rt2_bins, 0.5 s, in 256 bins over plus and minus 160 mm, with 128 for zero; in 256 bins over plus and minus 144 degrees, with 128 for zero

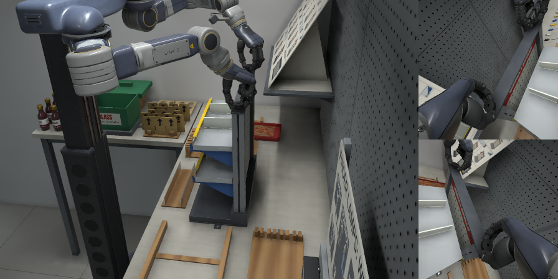R 483 -154 411, 0 0 -100, 77 64 0, 22, tips 14 28 124, 24 64 125, 7 66 125, -10 43 56, -22 41 51. L 482 166 411, 0 0 -100, -86 51 0, 22, tips 15 -28 124, 24 -66 125, 6 -66 125, -10 -43 56, -22 -42 51. Base. Camera 617 -1228 912, -18 85 -50, 98 18 -4

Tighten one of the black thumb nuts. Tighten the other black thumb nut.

0 128 128 127 128 128 85 234 128 125 129 128 131 129 128 129 128 128 127 131 129 127 130 128 128 128 128 128 85 235 127 127 128 128 128 128 128 128 128 128 128 128 128 128 128 128 128 128
